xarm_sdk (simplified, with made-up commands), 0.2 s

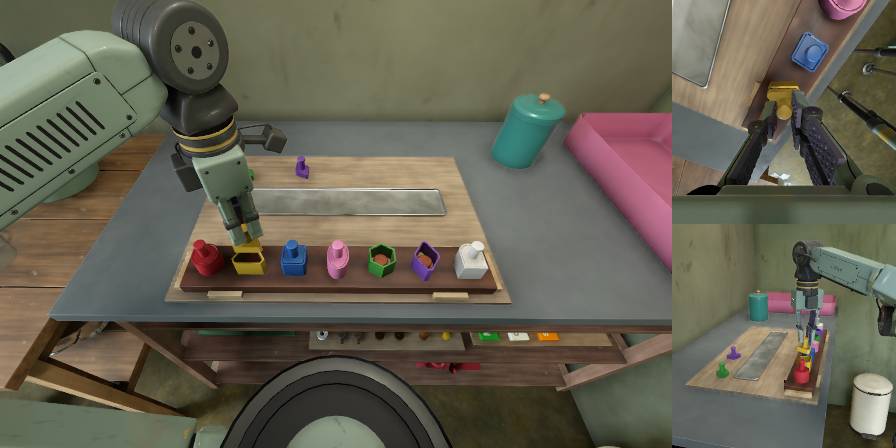R 517 140 958, 0 0 -100, -88 -48 0, 17. Base. Head 0 50. Camera 233 0 1297, 65 0 -76, 0 -100 0
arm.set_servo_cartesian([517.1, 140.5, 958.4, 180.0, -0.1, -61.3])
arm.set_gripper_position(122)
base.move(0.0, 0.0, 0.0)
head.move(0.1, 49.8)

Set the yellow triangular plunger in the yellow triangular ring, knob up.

arm.set_servo_cartesian([515.7, 145.4, 942.8, 180.0, 0.2, -61.7])
arm.set_gripper_position(103)
base.move(-0.1, 0.1, 0.0)
